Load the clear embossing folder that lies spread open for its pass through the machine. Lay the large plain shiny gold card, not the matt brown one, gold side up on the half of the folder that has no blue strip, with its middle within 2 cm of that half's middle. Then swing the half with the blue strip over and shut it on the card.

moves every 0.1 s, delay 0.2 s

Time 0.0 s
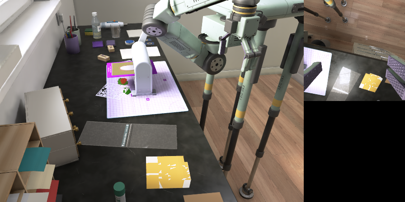C534 R565585430500600500538500408120e504568481

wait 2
R503499501500499499500
R507497503500498497500e499503496
R511495506499497496500e498506493
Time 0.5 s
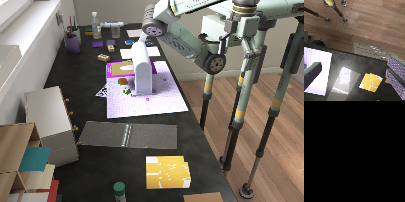C534 R565585430500600500538500408120e504568481

R514493508499496494500e498509491
R517490511499495492500e498511488
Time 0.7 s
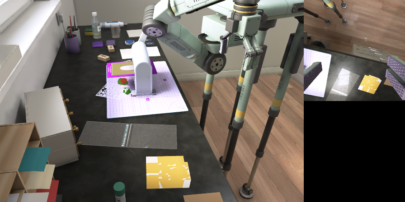C534 R566585431502600500539499408120e504568480

R519487513499493490500e498514485
R520485517499492488500e499516482
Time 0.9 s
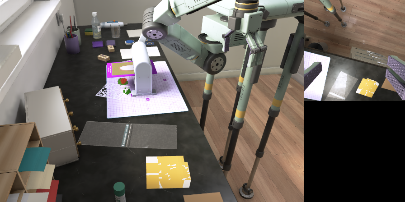C534 R570583433508600499543496410120e503570478

R520483521500491487500e500519480
R519481525501490485500e501521477
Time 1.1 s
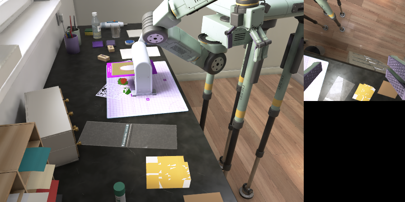C534 R573581435513599499546493411120e503573475

R516480528502489484500e502524475
R513478532502488482500e506526471
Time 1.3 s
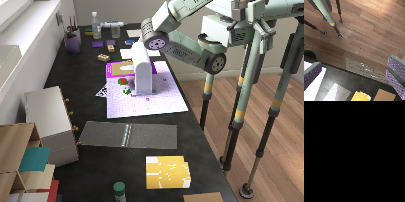C534 R577577440523597499551488415120e503577471

R509475534504486481500e511530466
R504474534506484480500e517530463
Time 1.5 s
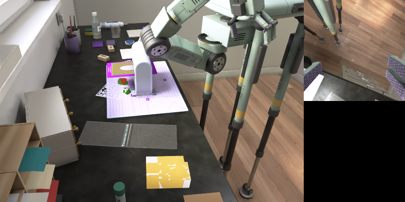C534 R582571448537593503557480420120e503582466

R500476530507483481500e522529463
R495477528509481482500e528530462
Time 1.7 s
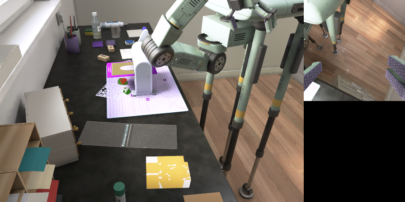C534 R583566455549587510562474426120e505588459

R490479524510481483500e532530464
R484481520511480483500e537530465
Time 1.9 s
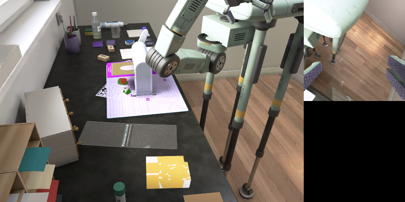C534 R583561462559578521567468433120e509594451

R478484515513478484500e542530467
R472489509514477484500e545532470
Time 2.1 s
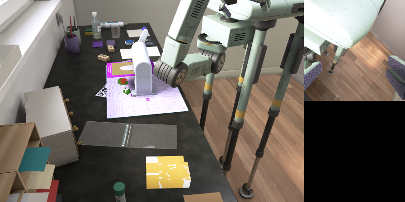C534 R580556467564568535571464440120e516600443

R468494502515476485500e549534473
R464498497515475487500e553532477
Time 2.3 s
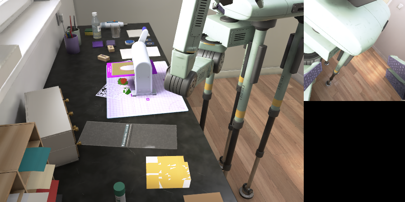C534 R575553470565556552576460449120e525607436

R460502495515471491500e558527481
R453505496512464497500e559518485
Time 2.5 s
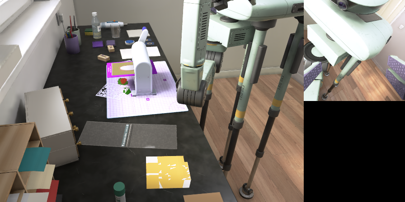C534 R567552470560543568579456458120e535614431

R445508495506457503500e560507490
R442511488500455506500e557497495
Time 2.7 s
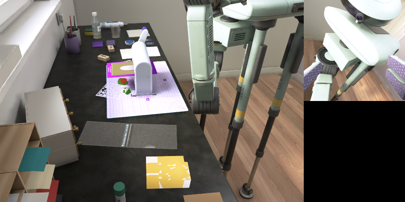C534 R558553469546532583584455471120e546620427

R444513475494456507500e556489499
R449519460490457507500e555490503
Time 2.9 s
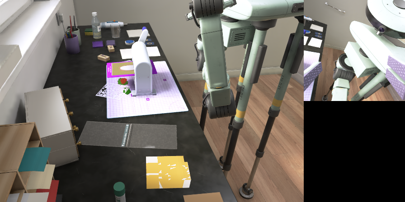C534 R546555467516530594591458498120e559622425

R456523447486458504500e552488506
R457530435484460499500e543485507
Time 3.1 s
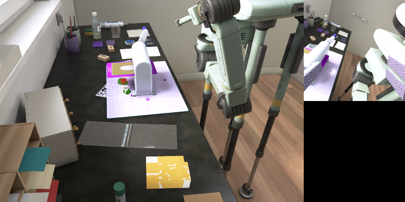C534 R534558461486535593588462528120e570621424

R453538431483466492500e530479507
R448547438485474485500e513475505
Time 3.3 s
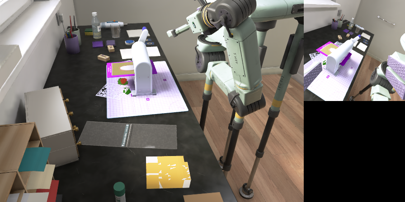C534 R525564449459543581577468556120e581618425

R448548451488481481500e498474503
R454548459489485480500e490475502
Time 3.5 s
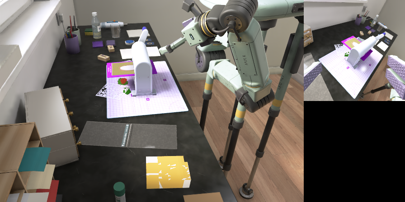C534 R515573434447555565560470574120e587615427

R465548461489487481500e489476502
R474548460488488481500e489478503
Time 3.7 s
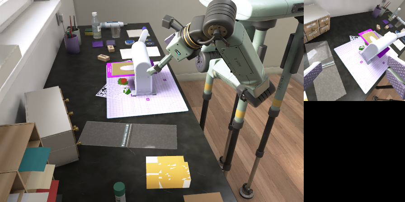C534 R504583425449567554546468583120e587609427

R484546459487489482500e489479503
R493540461487490483500e492481504
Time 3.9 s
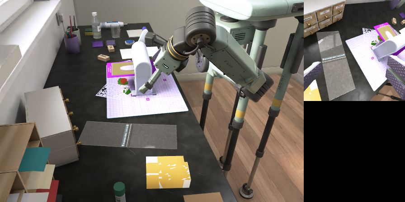C534 R498591418453575547537468587120e584604427

R500536462488490484500e493482504
R505531463488491485500e493483504
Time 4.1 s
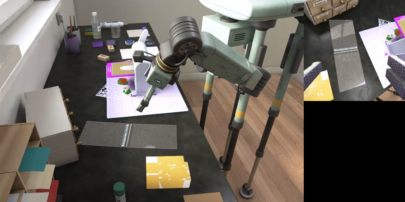C534 R495604407463586535523472593120e581600428

R510527465488492486500e494484504
R513521468489494487500e494486504
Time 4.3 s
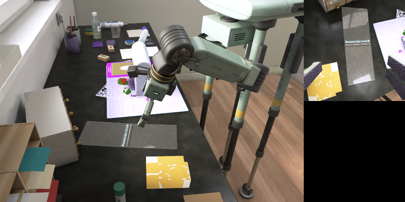C534 R495610401470591528516476596120e579597429

R514516471490495488500e494488504
R514512474491495489500e495489504
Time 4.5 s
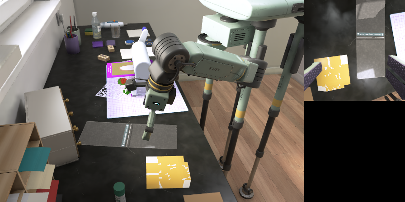C534 R497616394478596519508482598120e578594429

R513509479492496491500e496491503
R512507483493497493500e498493502
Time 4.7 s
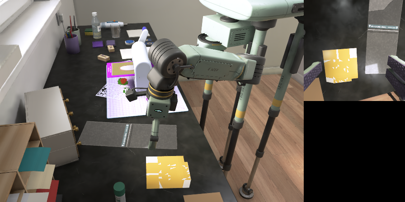C534 R500620387487598512503489599120e577591430

R510505486495498494500e497494502
R508502490497498496500
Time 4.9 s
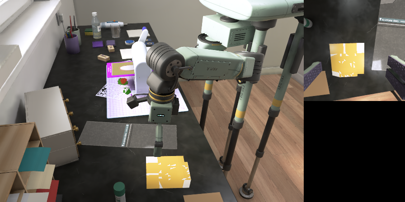C534 R503622382493600506500494600120e576590431

R504501495498499498500
hold
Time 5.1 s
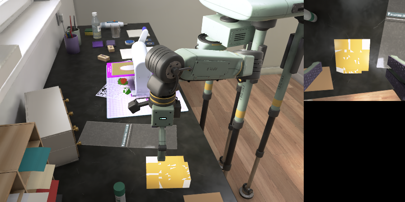C534 R506624379499600501497498600120e575588431

hold
R500504500500500500460
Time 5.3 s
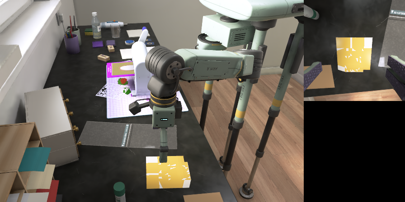C534 R507624378500600500497500600120e575588431

R500509500500500500460
R500517500500500500460
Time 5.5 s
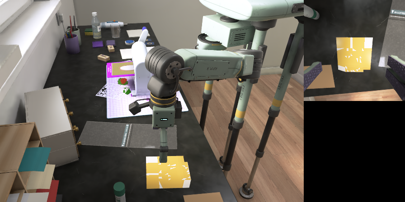C534 R507624378500600500497500600120e575588431

R500522500500500500460
R500526500500500500460
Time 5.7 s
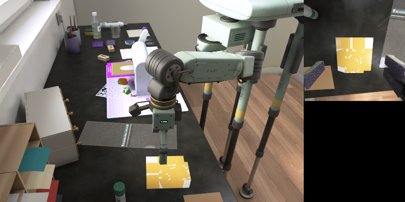C534 R507626378500600500497500600113e576589431

R500526500500500500460
R500527500500500500463
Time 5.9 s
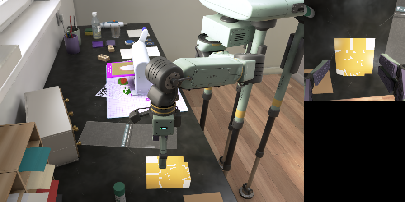C534 R507630378500600500497500600097e577591430

R500526500
R500525500
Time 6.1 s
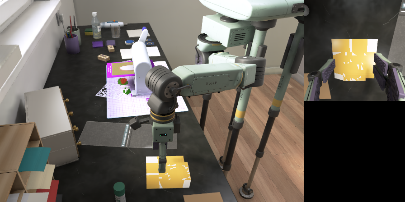C534 R507636378500600500497500600078e578594430

R500521501
R502515500500499500500
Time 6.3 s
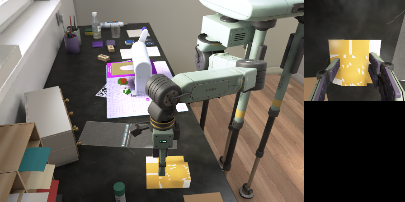C534 R507643378500600500497500600055e580596429

R505509500
R511504500500496500500
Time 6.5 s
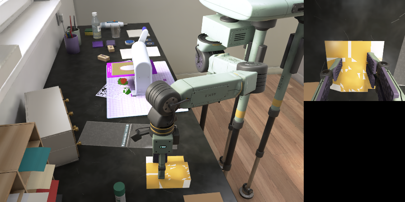C534 R507648378500600500497500600050e581598428

R518503500500493500500
R525503500500488500500
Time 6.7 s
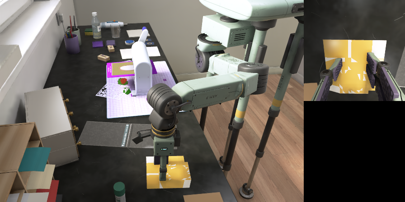C534 R508649378500600500495500600050e582599428

R531503501500484500500
R531503503500480500500
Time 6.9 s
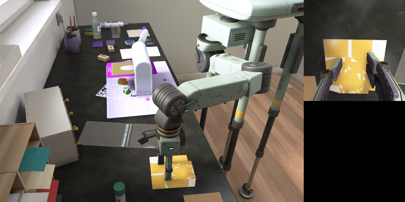C534 R512649378500600500489500599051e585599429

R530503504500478500500
R527503506500477500500
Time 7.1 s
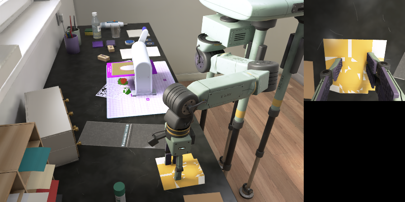C534 R517649378500600500479500598051e590598430

R524503507500476500500
R521503507500476500500
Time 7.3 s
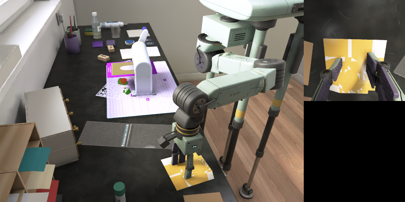C534 R524649379500600500464500593051e596598433

R520503506500476500500
R519503507501475500500
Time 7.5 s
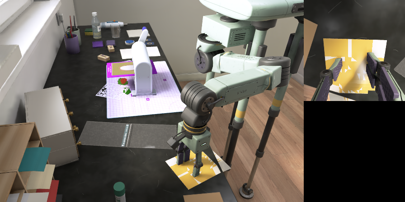C534 R530649381500600500444500583051e601596435

R518503508501475500500
R516503508500476499500
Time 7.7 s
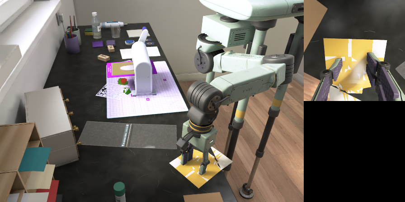C534 R534649383500600500430500572051e605595437

R515503508500476500500
R513502507500478500500
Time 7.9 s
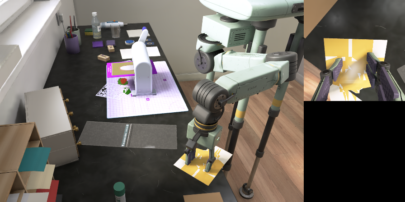C534 R538649384500600500419500558050e608594439

R511502506501481500500
R507500504501487500500
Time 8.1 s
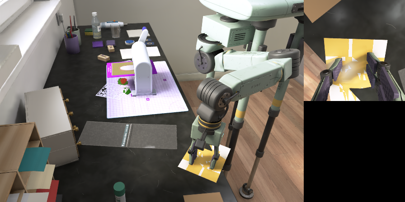C534 R541649386500600499410500543050e611593441

R505497503500492500500
R501496501
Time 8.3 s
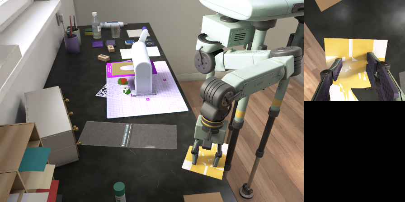C534 R543649387500600500405500532050e613592443

R500495500
hold
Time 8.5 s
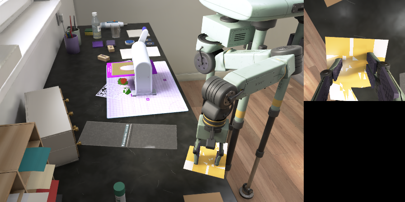C534 R544648388500600500404500527050e614591444

R500499500
hold
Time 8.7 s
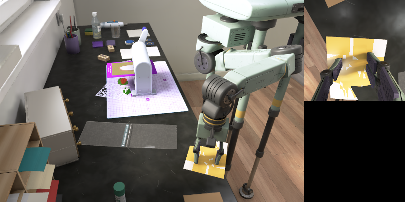C534 R544647388500600500404500527050e614590444

hold
R501498500500500501482
R502495499501500503500
R506494497502499509500
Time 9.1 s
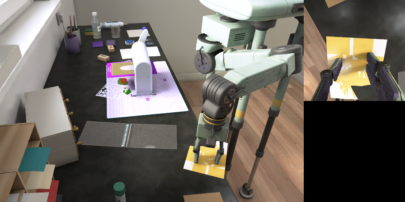C534 R544647388500600500404500527050e614590444

R510494494503499514500
R514495492504499519500
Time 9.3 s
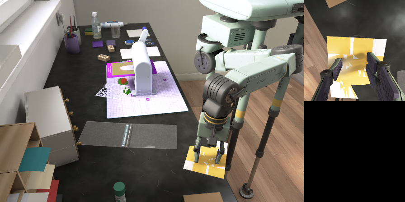C534 R544646387498600500404498527050e615590445

R516496491505498522500
R517497491505498524500
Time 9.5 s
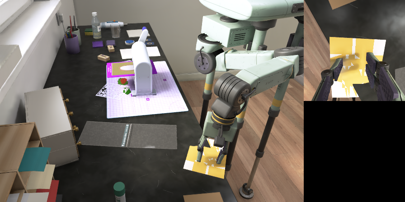C534 R546645386488599502404488526045e619594446

R517497491505498524500
R517497491505498524500
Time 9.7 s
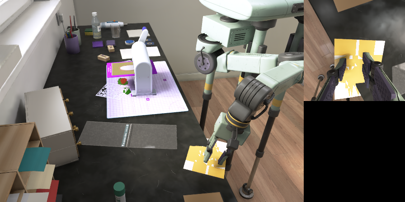C534 R548644385476597505406476525034e625600448

R516497491505499523500e512542506
R516498493505499523500
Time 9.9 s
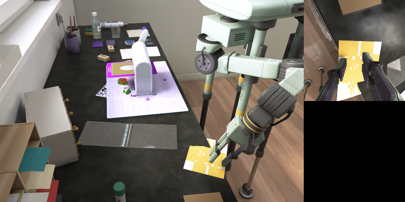C534 R553643382455589509414454522032e630608451

R514501495505498523500e501559502
R511505498505498524500e496568503
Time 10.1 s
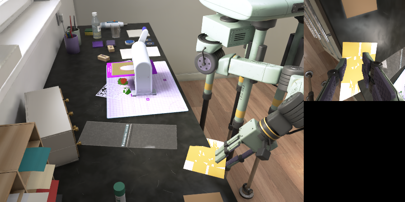C534 R557642381440579511423439519032e632616452

R507510501505498523500e491567506
R506512505505499523500e489561510
